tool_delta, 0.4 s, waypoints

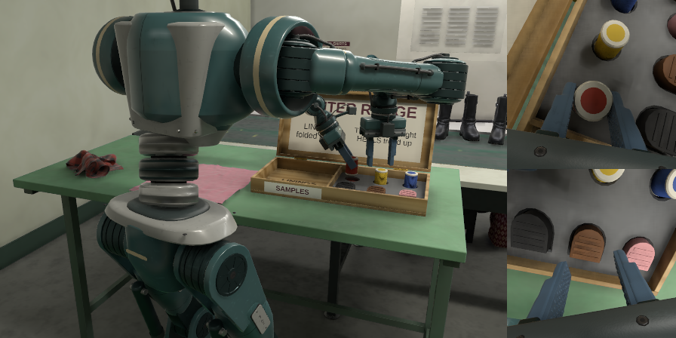R 346 376 1213, 1 100 -1, 100 -1 9, 48. L 297 419 1337, 57 81 -13, -20 -2 -98, 34. Base. Camera 493, 0 31 95, 100 0 0

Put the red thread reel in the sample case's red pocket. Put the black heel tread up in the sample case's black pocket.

R500500500 L488499524500500500487 B500500500
